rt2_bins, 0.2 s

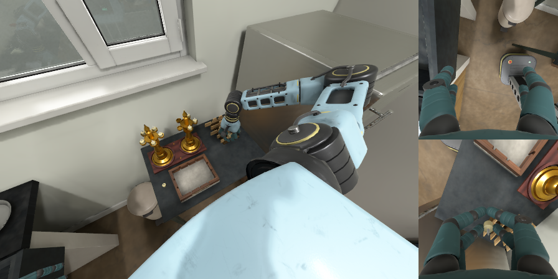R 346 -405 195, 0 0 -100, 94 33 0, 0, tips 19 -10 128, 19 5 127, -19 15 131, -19 -15 131. L 338 393 210, 0 0 -100, 0 -100 0, 112, tips 19 66 131, 19 -66 131, -19 -66 131, -19 66 131. Base. Head -43 55. Camera 105 -49 766, 42 -39 -82, -68 -73 0

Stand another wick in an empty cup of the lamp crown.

0 145 155 148 129 128 131 255 128 128 128 128 128 128 128 128 128 128 128 128 128 128 128 128 128 128 0 128 128 128 128 128 128 128 128 128 128 128 128 128 128 128 128 128
